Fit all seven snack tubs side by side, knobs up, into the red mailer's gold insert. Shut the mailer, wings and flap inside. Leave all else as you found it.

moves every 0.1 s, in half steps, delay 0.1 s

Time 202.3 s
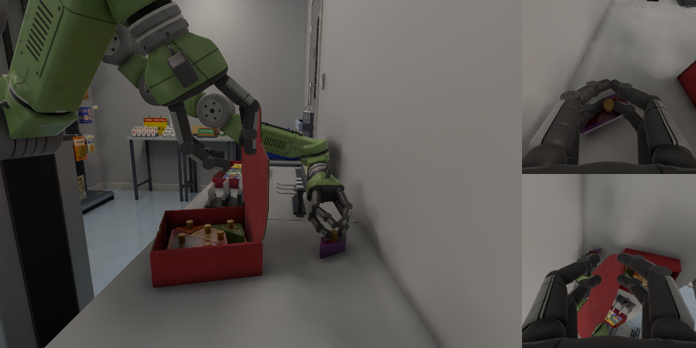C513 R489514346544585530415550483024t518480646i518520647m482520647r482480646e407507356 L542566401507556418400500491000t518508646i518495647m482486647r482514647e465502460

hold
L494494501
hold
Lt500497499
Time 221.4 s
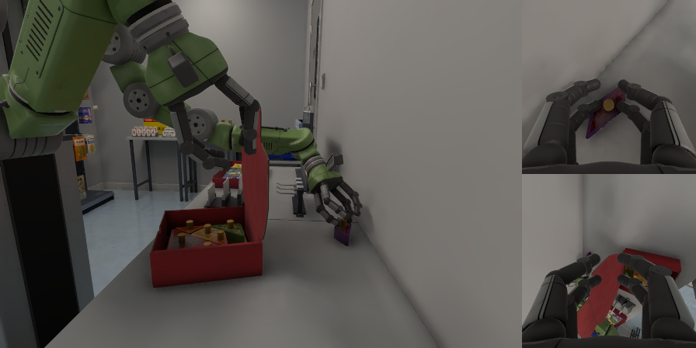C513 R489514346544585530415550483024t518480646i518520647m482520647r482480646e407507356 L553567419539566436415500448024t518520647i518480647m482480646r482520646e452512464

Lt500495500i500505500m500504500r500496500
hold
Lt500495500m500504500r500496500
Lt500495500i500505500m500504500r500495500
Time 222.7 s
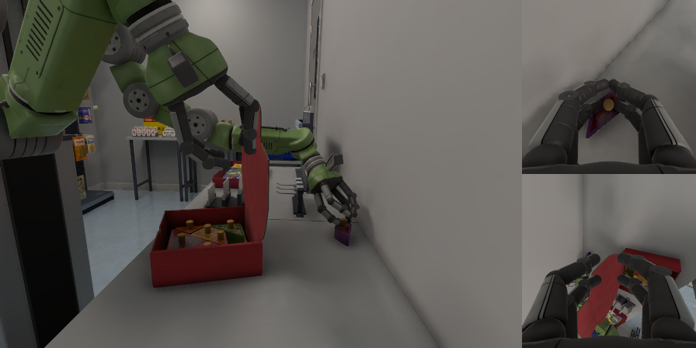C513 R489514346544585530415550483024t518480646i518520647m482520647r482480646e407507356 L553567419539566436415500448000t518506647i518492647m482484647r482516647e452512464

L487474496r500494498
L466466493i500505498m500506498
L436466486
L414478480500508500500i500504498
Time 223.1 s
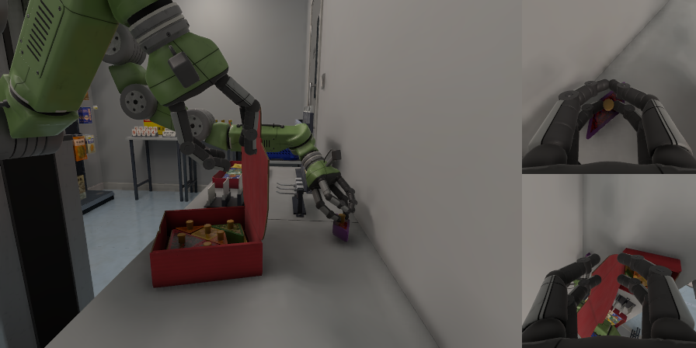C513 R490514346544585530415550483024t518480646i518520647m482520647r482480646e407507356 L550563418540566436415500448000t518506647i518493647m482486647r482513647e448513464

L408488480498522500500t500497498
L414502480498530500500
L423514483498534500500
L440524486500530500500
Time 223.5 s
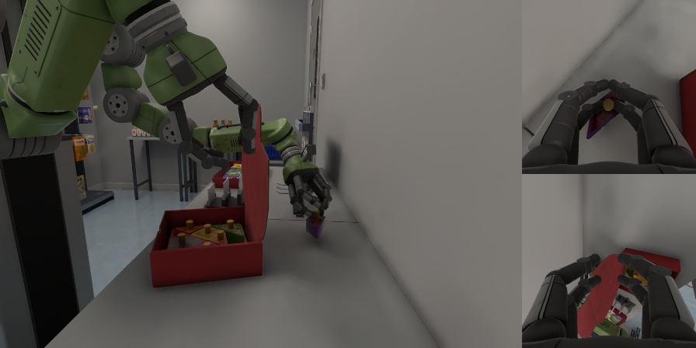C513 R489514346544585530415550483024t518480646i518520647m482520647r482480646e407507356 L532560414532566432409500458000t518506646i518493647m482486647r482513647e435518464

L466530493500520500500t500497499
L483526497500512502500
L494512499i500504498
hold
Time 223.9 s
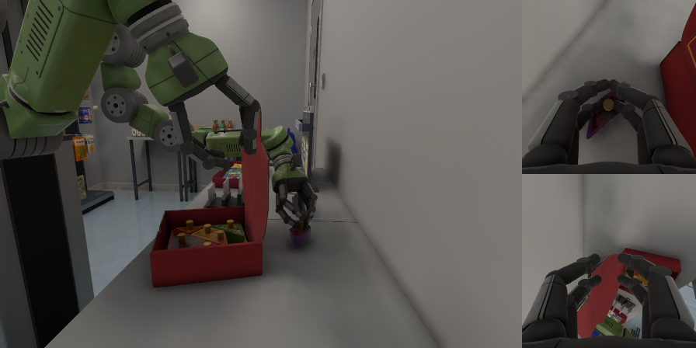C513 R489514346544585530415550483024t518480646i518520647m482520647r482480646e407507356 L524566412521566428404500472000t518506646i518493646m482486647r482513647e434520464

hold
hold
Lt500499499i500502499m500505498r500495498
Lt500506500i500495500m500501499r500500499
Lt500513500i500488500m500496500r500505500
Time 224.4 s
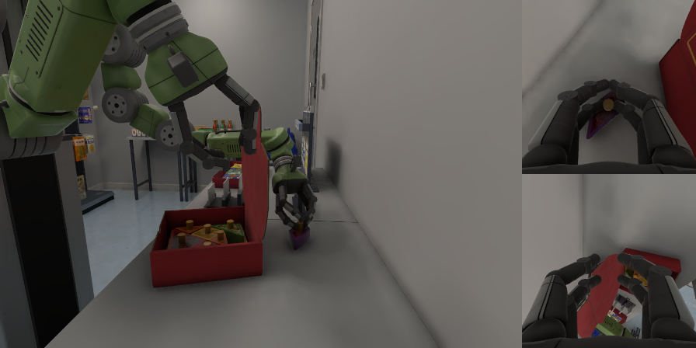C513 R489514346544585530415550483024t518480646i518520647m482520647r482480646e407507356 L524566412520566428404500473000t518506646i518493646m482486647r482513647e434520464

Lt500514500i500486500m500494500r500506500
Lm500494500r500506500
Lt500504500i500495500m500497500
Lr500501500
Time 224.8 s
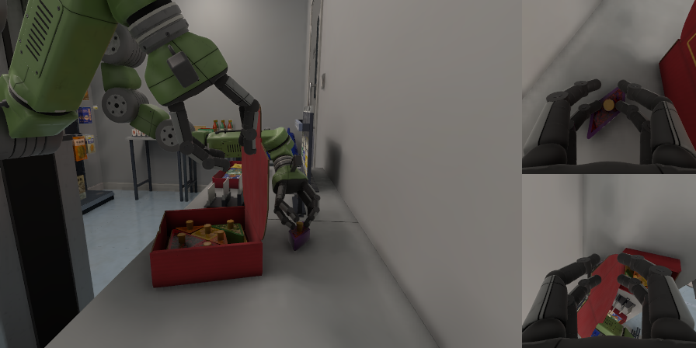C513 R489514346544585530415550483024t518480646i518520647m482520647r482480646e407507356 L524566412520566428404500473025t518520646i518480646m482480646r482519647e434520464

hold
L498488500t500499500i500501500
L498468500
L502452500498500498500
L505450497496498499500
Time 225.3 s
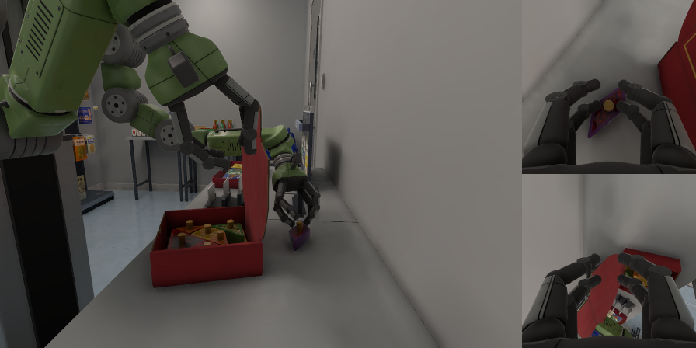C513 R489514346544585530415550483024t518480646i518520647m482520647r482480646e407507356 L524564412520566428404500473024t518520646i518480646m482480646r482520647e434519464

L504468497
L494498501500498500500
L491516504
L493512504
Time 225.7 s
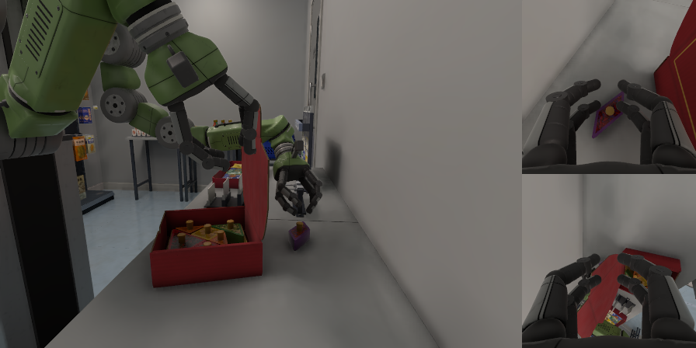C513 R489514346544585530415550483024t518480646i518520647m482520647r482480646e407507356 L524558411522565427404500472024t518520646i518480646m482480646r482520647e434518464

hold
hold
hold
L498514500
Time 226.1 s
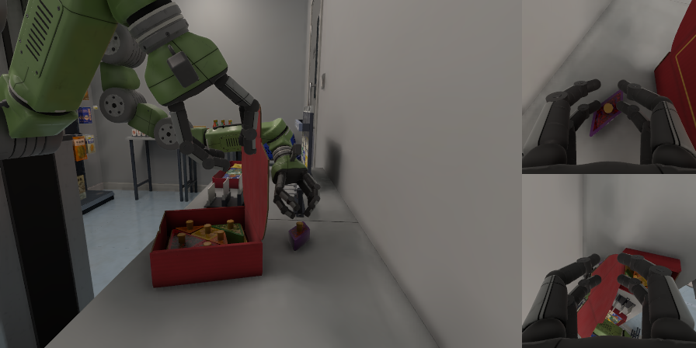C513 R489514346544585530415550483024t518480646i518520647m482520647r482480646e407507356 L523559412522565427404500471024t518520646i518480646m482480646r482520647e433519465

L500528500
L498532500
L498528500
L498518500
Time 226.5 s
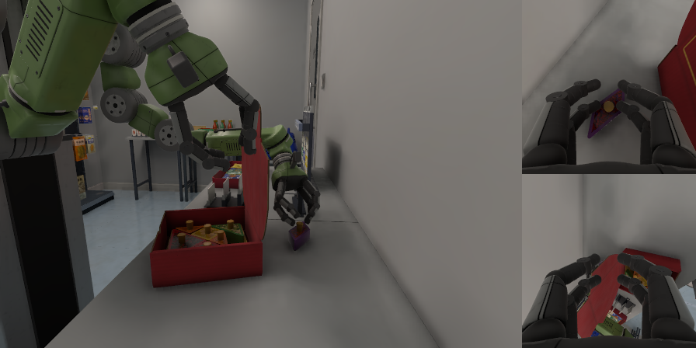C513 R489514346544585530415550483024t518480646i518520647m482520647r482480646e407507356 L524565412522565427404500471024t518520646i518480646m482480646r482520647e433520465

hold
hold
hold
Lt500496500i500504500m500505500r500495500
hold
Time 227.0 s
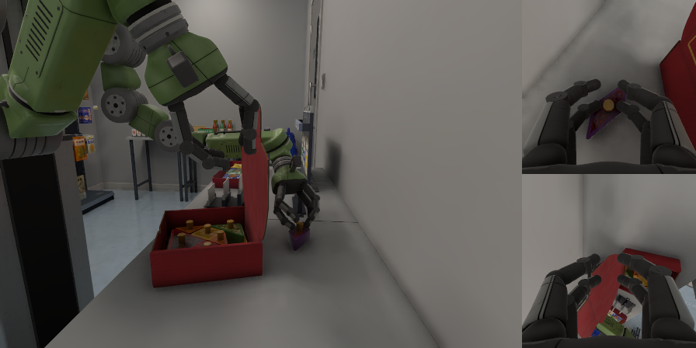C513 R489514346544585530415550483024t518480646i518520647m482520647r482480646e407507356 L524566412522565427404500471024t518520646i518480646m482480646r482520647e433520465

Lt500496500i500504500r500495500
Lt500496500i500504500m500505500r500495500
Lt500496500i500504500m500505500r500495500
Lt500496501i500504501m500501500r500499500
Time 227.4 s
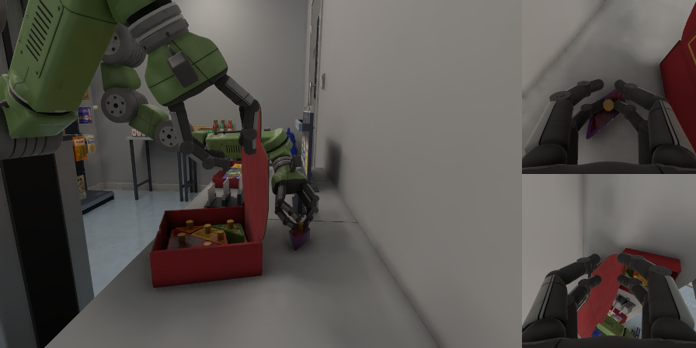C513 R489514346544585530415550483024t518480646i518520647m482520647r482480646e407507356 L524566412522565427404500471013t518514646i518485646m482485647r482515647e433520465

Lt500496500i500504500m500500499
Lt500496500i500505500r500500499
Lt500495500i500506500
Lt500495500i500505500
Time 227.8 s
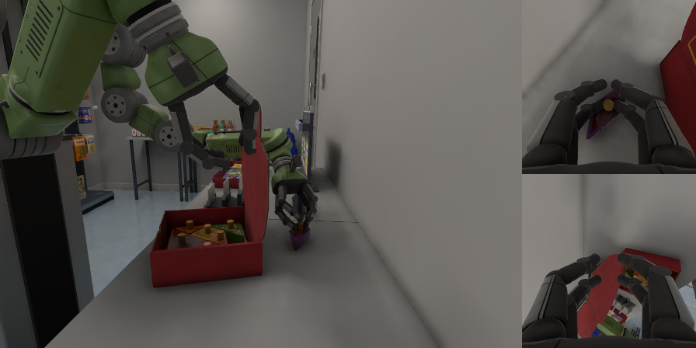C513 R489514346544585530415550483024t518480646i518520647m482520647r482480646e407507356 L524566412522565427404500471004t518509646i518490647m482484647r482515647e433520465

Lt500495500i500505500
Lt500498499i500504498m500505499r500494498
L504490501t500496497i500508496m500509497r500490497
L512476500500504500500t500499498i500504497m500505498r500494498
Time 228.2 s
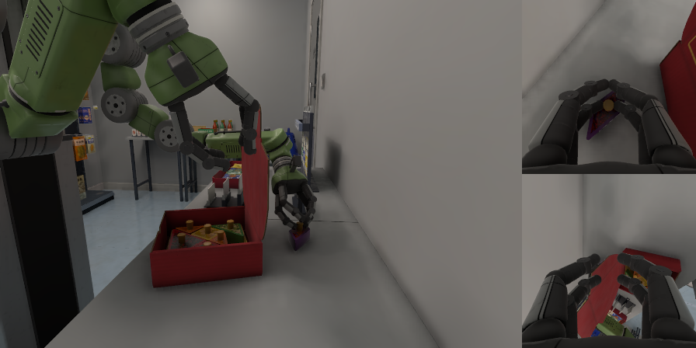C513 R489514346544585530415550483024t518480646i518520647m482520647r482480646e407507356 L524566412522565427404500471000t518506647i518493647m482484646r482515647e433520465

L529468494502512500500
L553472487502524500500
L561484480500530500500
L553496469500526500500
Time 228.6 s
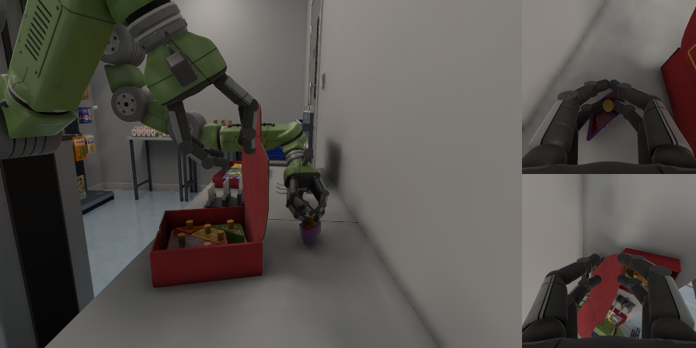C513 R489514346544585530415550483024t518480646i518520647m482520647r482480646e407507356 L532561410513565425401500483000t518507646i518494646m482485646r482514646e444514464

L541506461500522500500
L533508463500518498500
L523516473500510498500
L511520484502504498500
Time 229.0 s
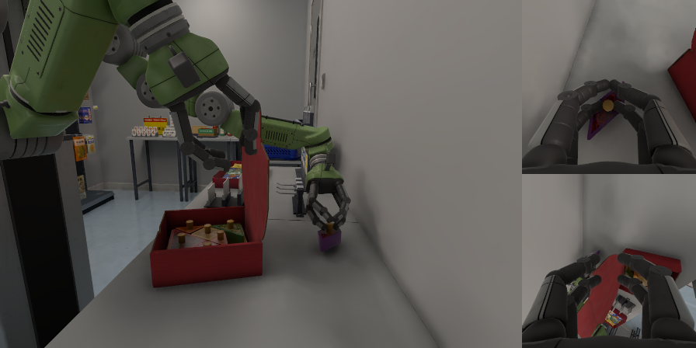C513 R490514346544585530415550483024t518480646i518520647m482520647r482480646e407507356 L540564402501565424400499499000t518507646i518494646m482485646r482513646e464500460

L503512493
hold
hold
L496494503500500500500
